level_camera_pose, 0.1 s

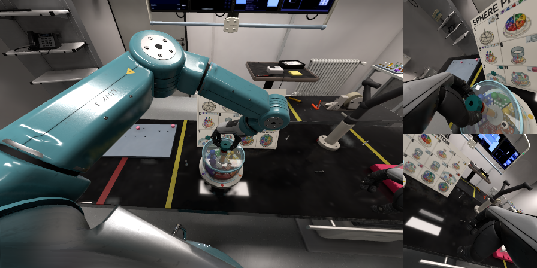R 442 361 128, -1 100 0, 39 0 92, 40, tips 15 19 125, 21 74 125, 4 75 125. L 91 392 331, 0 100 -1, 87 -1 -49, 32, tips 15 -23 124, 24 -69 125, 6 -70 125. Base. Head 23 45. Camera 562, 0 71 70, 100 0 0
R611590282499600500539500592040t500500500i500500500m500500500 L523598333500600499587499451032t500500500i500500500m500500500 B500500500 E500500

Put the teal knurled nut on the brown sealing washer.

L523599333500600499587499451017t502482495i499509498m500509497
